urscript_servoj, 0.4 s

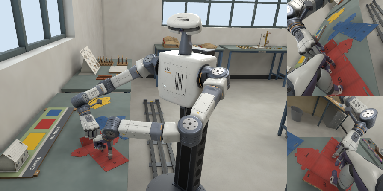R joints 46 45 -49 90 92 -72 -56, 533 -181 40, 1 4 -100, 9 100 4, 5, tips 17 32 106, 18 61 108, 6 43 74, -10 40 66, -21 39 60. L joints 65 14 -79 74 91 -59 -46, 533 -75 15, 1 0 -100, 11 99 0, 45, tips 13 -6 124, 15 -88 124, 6 -43 75, -10 -40 66, -21 -39 60. Torso joints 692. Base. Camera 1036 708 673, -65 -67 -36, -73 69 2
servoj([0.8057, 0.7786, -0.8606, 1.5741, 1.5983, -1.2537, -0.9701]) # right
rq_move(242) # right
set_thumb([0.017, 0.032, 0.106]) # right
set_index([0.018, 0.061, 0.108]) # right
set_middle([0.006, 0.043, 0.074]) # right
set_ring([-0.010, 0.040, 0.066]) # right
set_little([-0.021, 0.039, 0.060]) # right
servoj([1.1309, 0.2437, -1.3797, 1.2844, 1.5854, -1.0317, -0.8024]) # left
rq_move(136) # left
set_thumb([0.013, -0.006, 0.124]) # left
set_index([0.015, -0.088, 0.124]) # left
set_middle([0.006, -0.043, 0.075]) # left
set_ring([-0.010, -0.040, 0.066]) # left
set_little([-0.021, -0.039, 0.060]) # left
set_torso([0.692])
set_base([0.000, 0.000, 0.0000])

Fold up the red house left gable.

servoj([0.6327, 0.9865, -0.8499, 1.9015, 1.6056, -1.1290, -0.8734]) # right
set_thumb([0.018, 0.032, 0.107]) # right
set_index([0.018, 0.062, 0.108]) # right
set_middle([0.006, 0.043, 0.075]) # right
servoj([1.1132, 0.2424, -1.3817, 1.2607, 1.5919, -1.0282, -0.8349]) # left
rq_move(120) # left
set_thumb([0.011, 0.000, 0.123]) # left
set_index([0.016, -0.088, 0.125]) # left
set_little([-0.021, -0.039, 0.059]) # left
set_torso([0.691])
set_base([0.000, 0.000, 0.0001])
